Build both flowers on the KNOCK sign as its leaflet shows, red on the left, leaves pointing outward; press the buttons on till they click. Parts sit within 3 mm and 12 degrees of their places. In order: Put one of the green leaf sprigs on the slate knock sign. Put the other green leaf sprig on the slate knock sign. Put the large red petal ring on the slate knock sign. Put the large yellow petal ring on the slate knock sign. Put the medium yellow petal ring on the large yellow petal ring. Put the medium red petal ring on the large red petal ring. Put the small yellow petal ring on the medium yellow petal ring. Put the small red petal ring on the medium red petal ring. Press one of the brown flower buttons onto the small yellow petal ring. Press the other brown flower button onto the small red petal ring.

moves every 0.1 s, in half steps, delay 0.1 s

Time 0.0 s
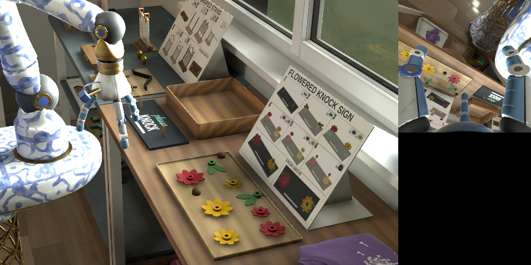C528 R452679590500600501458499591142t500418647i571541647m429541647e379597618

hold
R510504502t500506500i495497500m505497500
R527512505500502500500t500512500i490494500m510494500
R548522509500504500500t500511500i490494500m510494500
R562530511500506500500t500509499i491495499m509495499
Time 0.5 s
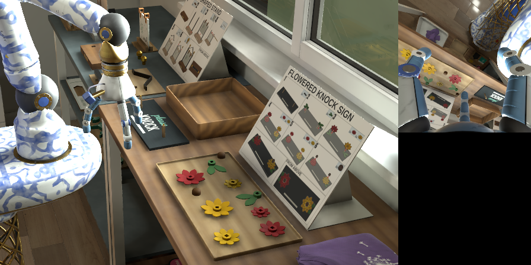C528 R456681590499600501459499591130t500427647i563536647m437536647e382596619

R575536516500508500500t500506500i491495500m509495500
R587540518500510500500t500505500i490495500m510495500
R596542518499510498500t500506500i490494500m510494500
R599546514498510496500t500507500i490494500m510494500
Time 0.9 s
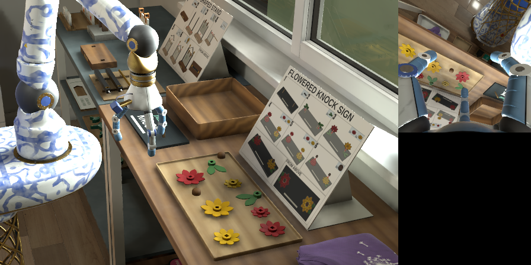C528 R472688594498600501465498594107t500435647i552530647m448530647e409595636

R594548514499510498500t500508500i490494500m510494500
R596548518501508497500t500508500i490494500m510494500
R597548520501508497500t500508500i490494500m510494500
R596546518500510496500t500508500i490494500m510494500
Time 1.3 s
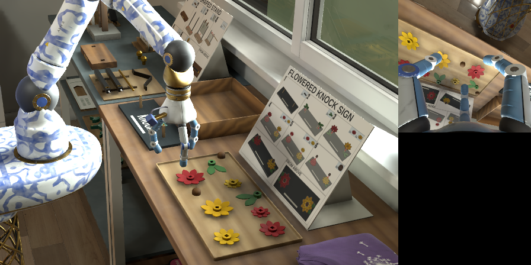C528 R493698597498600501471499596082t500445647i540523647m460523647e435604647

R594546519498510496500t500508500i489494500m511494500
R594546519501510497500t500511500i489494500m511494500e574562508
R597546520501510497500t500512500i489494500m511494500
R597548520501510497500t500512500i490494500m510494500
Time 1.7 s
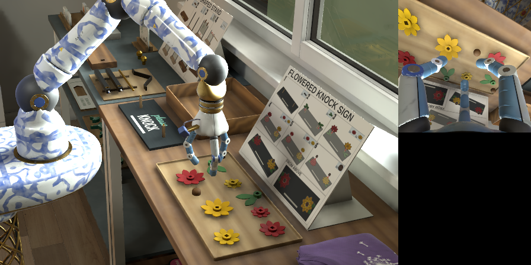C528 R513708601499600500478499598055t500457647i528516647m472516647e452616648

R592546518501510497500t500512500i495497500m505497500
R592546518501510497500t500513500i496498500m504498500
R584542517501510497500
R570538514501508497500t500508497i487493495m513493495
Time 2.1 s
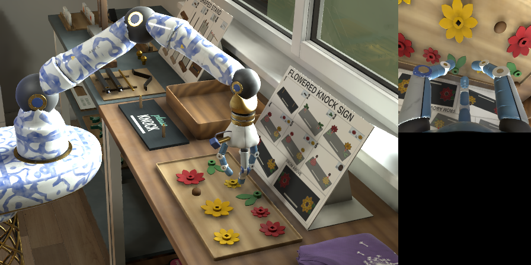C528 R532718605498600500485499599034t500473647i520512647m480512647e466632646

R553530511500506496500t500502500i499499500m501499500e529552491
R539524509t500505499i495497498m505497498
R524514504501502497500t500501501i505503502m495503502
Ri504502501m496502501
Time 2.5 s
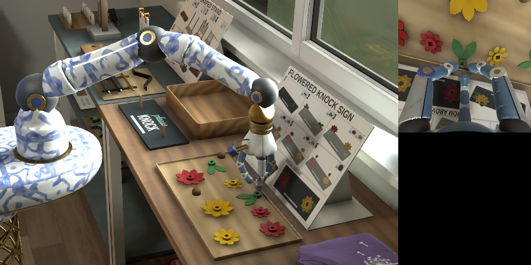C528 R543724607499600500488500599021t500479646i515509645m485509645e472644643

hold
hold
R500502500500502500500i500500501m500500501
R501510497498512501500t500501500i498499499m502499499
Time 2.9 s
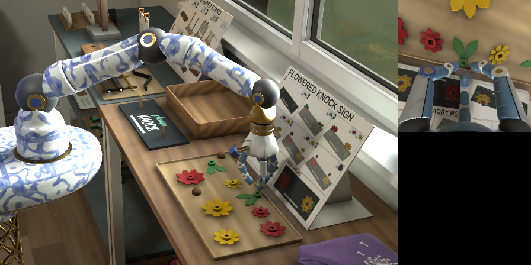C528 R543724607500600501489499599027t500478646i519511647m481511647e473645643

R502518495498518501500t500506498i492495496m508495496
R502522495499516498500t500501500i497498499m503498499
R500522496499510498500t500504498i494496497m506496497
R500516500500504500500t500498501i504502502m496502502
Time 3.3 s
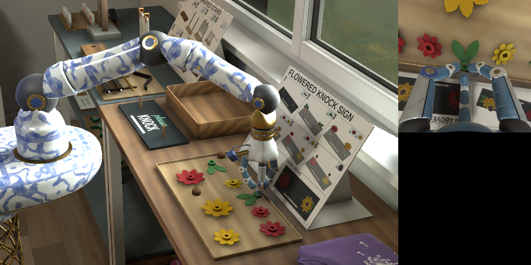C528 R544728606500600500499500600018t500481645i514508645m486508645e474647643

R500510500
hold
hold
hold
Rt500504500i496498500m504498500
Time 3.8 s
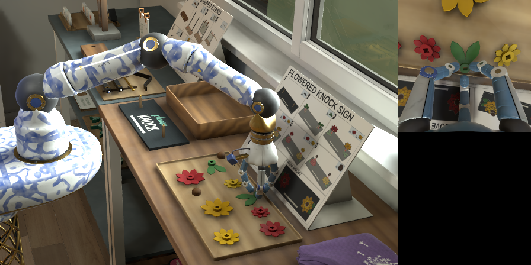C528 R544730606500600500500500600024t500480646i517510646m483510646e474648642

hold
Rt500504500i496498500m504498500
Rt500504500i496498500m504498500
Rt500504500m504498500
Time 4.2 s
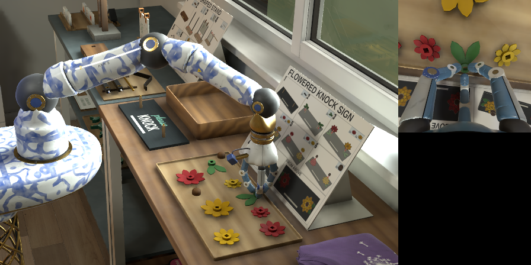C528 R544730606500600500500500600015t500484646i514508646m486508646e474648642

Rt500501500i497498499m503499499
Rt500501500i498499500m501499500
Rt500501499i497499499m502499499
Ri498499499
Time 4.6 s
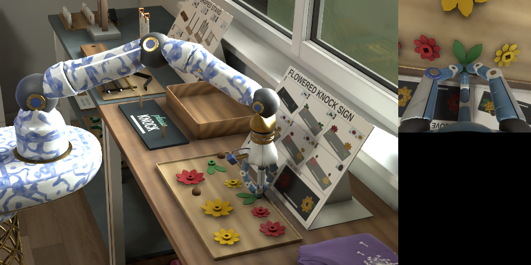C528 R544730606500600500500500600009t500487646i511506646m489506646e474648642

Ri499499500m501500500
R497500499t500501500i498499499m502499499
R495500498
R489500496
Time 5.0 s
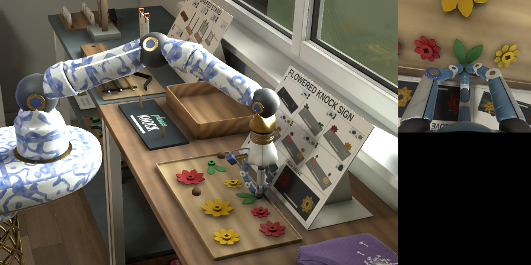C528 R543730605500600500500500600008t500487646i510506646m490506646e474648643

R483500492
R481500491
R481500491
R483500492
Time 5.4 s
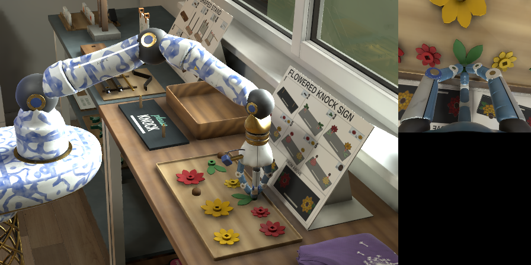C528 R540730604500600500500500600008t500487646i510506646m490506646e473645643

R489500494
hold
hold
hold
Rt500499500i500500499m500500499
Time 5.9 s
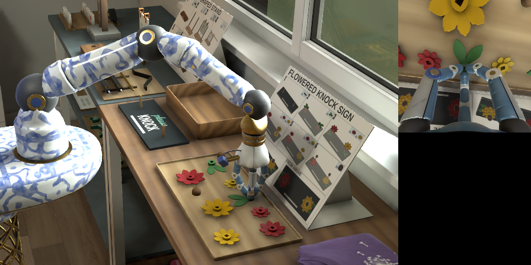C528 R538730603500600500500500600008t500487646i510506646m490506646e472643644

R500498500t500493500i506503500m494503500
Rt500486501i513507501m488507501
Rt500485501i515508501m486508501
hold
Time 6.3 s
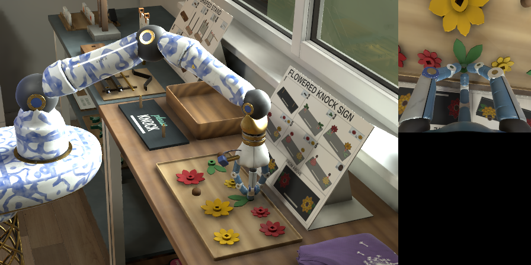C528 R538730603500600500500500600020t500481646i515508646m485509646e472643644

hold
hold
hold
R500498500
R500494500
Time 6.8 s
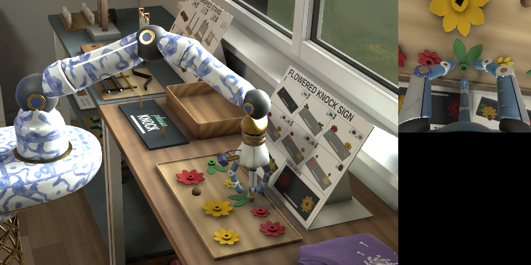C528 R538730603500600500500500600042t500471647i525514646m475514647e472643644

R500492500
R500492500
R500494500
R500496500
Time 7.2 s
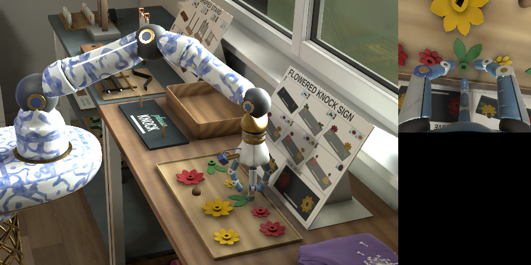C528 R538729603500600500500500600042t500471647i525514646m475514647e472643644

hold
hold
R499486498500512500500
R500476496500524500500
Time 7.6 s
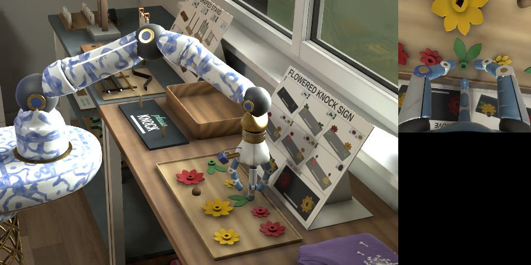C528 R538728603500600500500500600042t500471647i525514646m475514647e472642644

R503486497500526500500
R505504498502524499500
R504508500502516499500
hold
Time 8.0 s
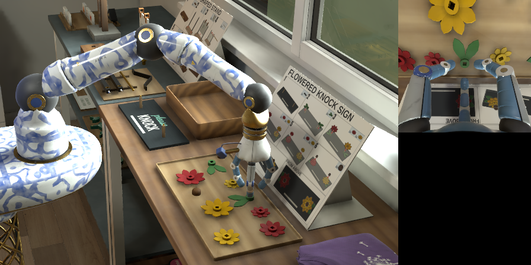C528 R539726602500600500518500598042t500471647i525514646m475514647e472642643

hold
hold
R499508498
R499520498498500501500e507516506
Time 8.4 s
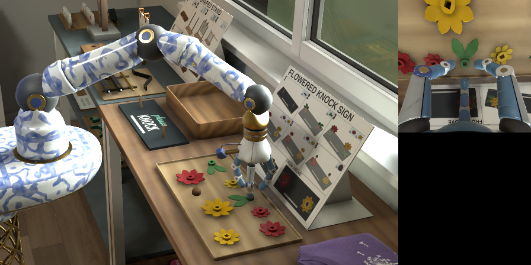C528 R539726602500600501520499598042t500471647i525514646m475514647e472643643

R499524498
R500522500
R500516500500502500500
R500510500
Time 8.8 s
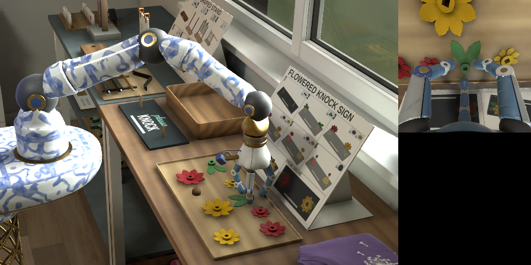C528 R539731602500600500520500598042t500471647i525514646m475514647e473645644

R500504500500500500500
hold
hold
R500500500t500507500i495498500m505497500
R500502500t500512500i490495500m510495500
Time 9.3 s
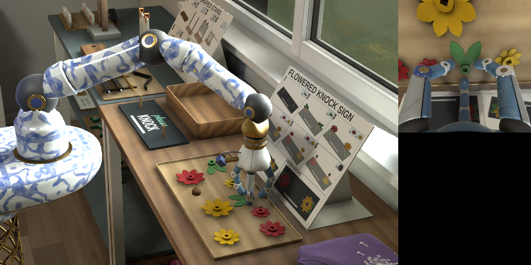C528 R539732602500600500521500598042t500471647i525514646m475514646e473646644

Rt500513500i490494500m510494500
Rt500506500i491494500m509495500
Rt500505500i495497500m505497500
Rt500503499i497498499m502499499
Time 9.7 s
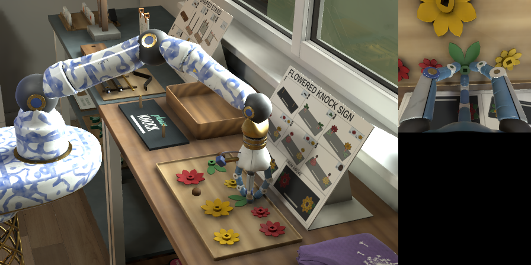C528 R539732602500600500521500598020t500482647i516509647m486508647e473646644

Rt500506497i495498497m503498497
Ri495497497
R500500500t500507498i493496497m504497498
R501484502
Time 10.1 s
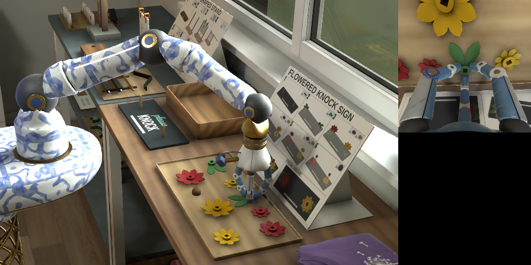C528 R539732602500600500521500598018t500484647i516510647m486508646e473646644

R496468506500502500500
R484464523500508500500i494494497
R472470544500514500500
R462472566500520500500e467458563
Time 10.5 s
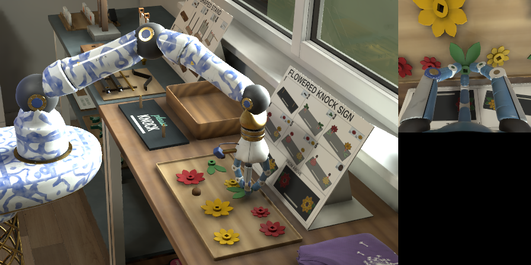C528 R537726605500600500525500597018t500484647i515511647m486508646e472642646

R452470579500526500500e457454574
R444470589501528502500e448452574
R441472593501530502500e441454573
R442474594499530503500e437460570
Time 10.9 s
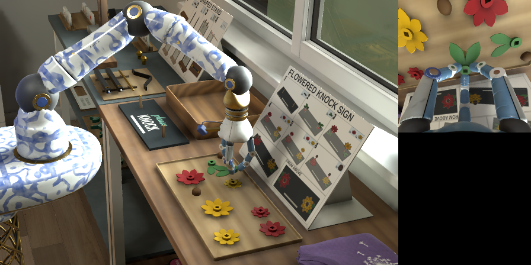C528 R526720622501600500542500591018t500484647i515510647m486508646e462632660

R440476595499530503500e433464566
R440480595501530502500e431470562
R440482595501532502500e430474558
R441486597501532502500t500506497i494493497m504498499e428480555
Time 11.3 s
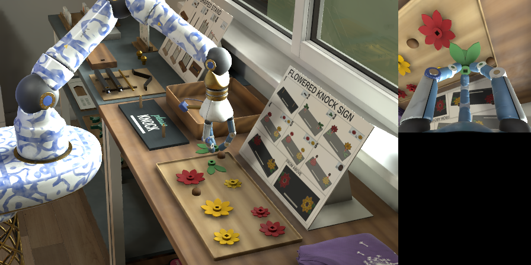C528 R514716642501600500561499579018t500484647i515510647m486508646e448624675

R439490598501532502500e426484551
R439492598501530502500e427488546
R439494598499530503500e428494544
R439494598499530503500e427498542
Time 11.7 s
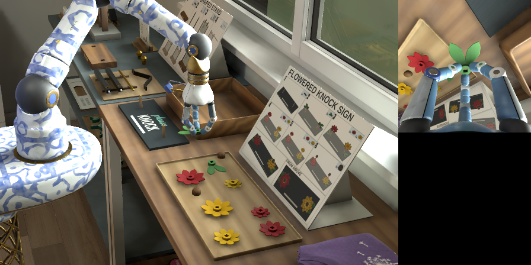C528 R501714663501600500578500563018t500484647i516510647m487509647e432620686

R439492598501530502500e427500538
R440490595501532502500e427502533
R440488595501532502500e428506530
R440484595501530502500e427508527
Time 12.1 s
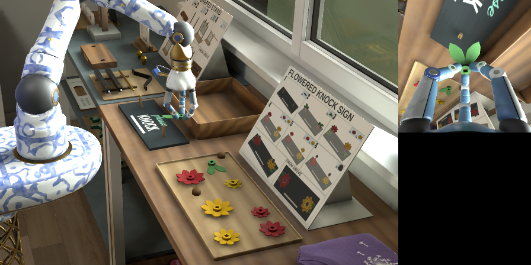C528 R488712683500600500590500543018t500484647i516510647m487509647e415619694

R440484595501530502500e429512523
R440488595501530502500e433516522
R441494597500530500500e437520522
R440504595502530499500e442526522
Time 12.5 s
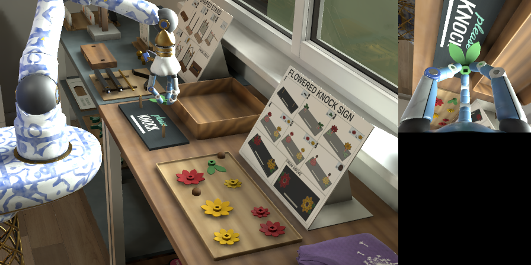C528 R475709704500600499598501522018t500484647i516510647m487509647e400622699

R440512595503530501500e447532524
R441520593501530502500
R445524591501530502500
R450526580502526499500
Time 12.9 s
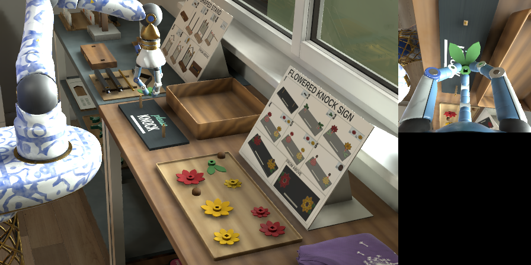C528 R463712724500600499600500500018t500484647i516510647m487509647e388629704

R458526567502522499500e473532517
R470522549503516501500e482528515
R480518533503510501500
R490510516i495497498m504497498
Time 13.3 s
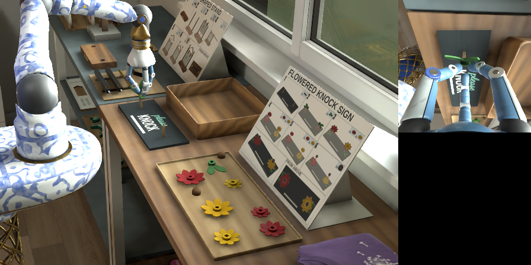C528 R455717737500600500599500485011t500488645i513506646m489508646e382635708

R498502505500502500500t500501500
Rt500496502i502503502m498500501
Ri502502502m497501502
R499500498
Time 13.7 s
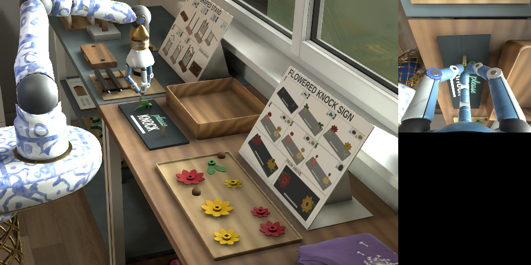C528 R454717738500600500599500483008t500488646i511506646m490506645e381637709

hold
hold
R506500493500498500500t500494500i505503500m495503500
R509500485500496500500t500489500i510506500m490506500
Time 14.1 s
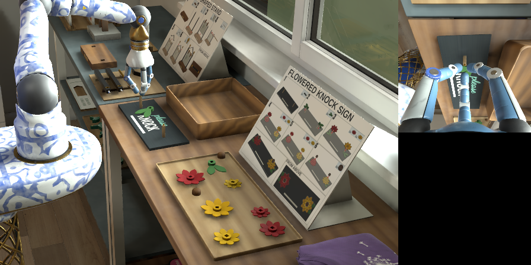C528 R454718738500600500599500484012t500486647i512507647m488507647e381637709

R513500476501494502500t500485500i514508500m486508500
R515502471501494502500t500483500i516509500m484509500
R515506471500494500500t500482500i516509500m484509500
R514508474500494500500t500482500i516509500m484509500
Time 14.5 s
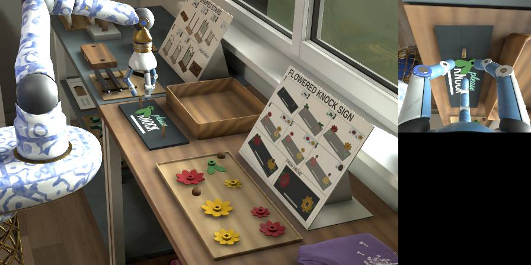C528 R457718733499600500599501488048t500467647i527516647m473516647e383635708

R511514480500496500500i512507500m488507500
R509518487500496500500t500493500e505508506
R505520491e501512508
R502520495
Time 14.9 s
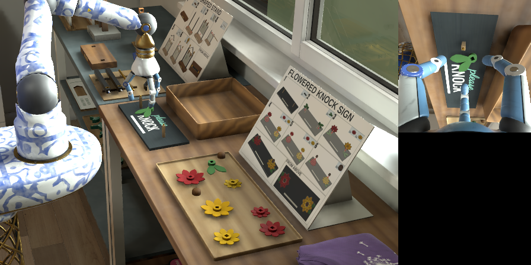C528 R459721729499600500600501491078t500453647i541523647m459523647e385634708

R501516497
R500512500
R500508500
hold
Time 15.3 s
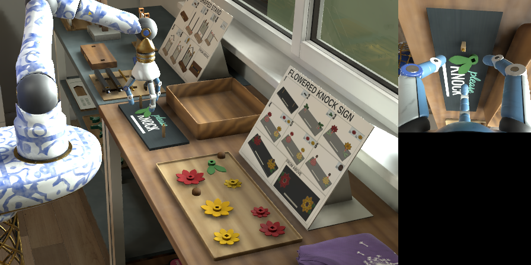C528 R459725729499600500600501491080t500452647i541524647m459524647e385636709

hold
R500498500
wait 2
R499510503500502500500
R499520503500504500500
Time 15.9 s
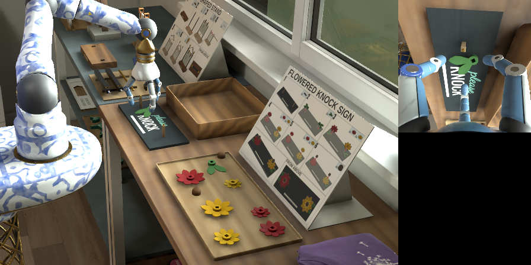C528 R459725729499600500600501491080t500452647i541524647m459524647e385636709

R499524503
R498522501502502499500
R498516501
R500510500
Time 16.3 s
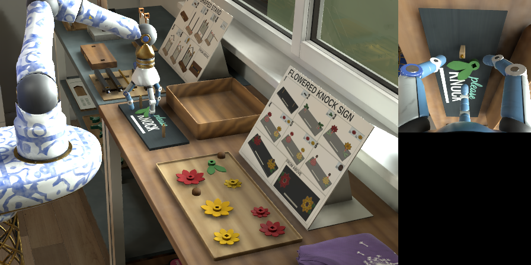C528 R459730730499600501599501489080t500452647i541524647m459524647e386638710

hold
R500502500
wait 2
Rt500503500i498499500m502499500
Rt500509500i493496500m507496500
